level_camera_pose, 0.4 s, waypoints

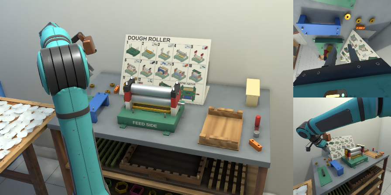R -282 559 1216, 59 80 5, -8 0 100, 36. Base. Camera 737, -3 50 86, 100 5 0
R430640554559580505492500600036 B500500500

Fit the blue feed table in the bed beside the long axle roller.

R419656558555582486524500597036 B501500500
